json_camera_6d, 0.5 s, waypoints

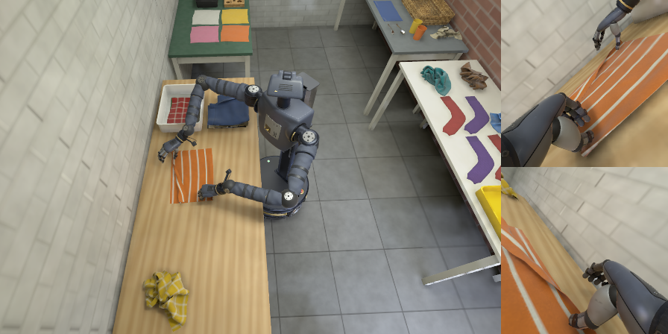R -507 -49 1666, -35 73 59, -67 24 -70, 73, tips 15 3 125, 21 90 125, 4 91 125, -13 91 122, -27 89 109. L -252 158 1553, -23 49 84, 96 24 13, 16, tips 15 -32 125, 21 -62 125, 4 -62 125, -12 -63 122, -28 -65 109. Base. Camera 1423, -1 -53 -85
{"right": {"position": [-0.507, -0.049, 1.666], "rotation": [0.649, 0.642, -0.407, -0.675, 0.239, -0.698], "gripper": 0.073, "thumb": [0.015, 0.003, 0.125], "index": [0.021, 0.090, 0.125], "middle": [0.004, 0.091, 0.125], "ring": [-0.013, 0.091, 0.122], "little": [-0.027, 0.089, 0.109]}, "left": {"position": [-0.252, 0.158, 1.553], "rotation": [0.138, -0.841, 0.523, 0.963, 0.237, 0.127], "gripper": 0.016, "thumb": [0.015, -0.032, 0.125], "index": [0.021, -0.062, 0.125], "middle": [0.004, -0.062, 0.125], "ring": [-0.012, -0.063, 0.122], "little": [-0.028, -0.065, 0.109]}, "base": [0.000, 0.000, 0.000]}

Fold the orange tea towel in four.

{"right": {"position": [-0.506, -0.046, 1.666], "rotation": [0.650, 0.641, -0.407, -0.674, 0.239, -0.699], "gripper": 0.073, "thumb": [0.015, 0.003, 0.125], "index": [0.021, 0.090, 0.125], "middle": [0.004, 0.091, 0.125], "ring": [-0.013, 0.090, 0.122], "little": [-0.028, 0.092, 0.108]}, "left": {"position": [-0.252, 0.161, 1.556], "rotation": [0.138, -0.840, 0.525, 0.963, 0.239, 0.128], "gripper": 0.016, "thumb": [0.015, -0.032, 0.124], "index": [0.021, -0.063, 0.125], "middle": [0.004, -0.062, 0.125], "ring": [-0.012, -0.063, 0.122], "little": [-0.028, -0.065, 0.109]}, "base": [0.000, 0.000, 0.001]}
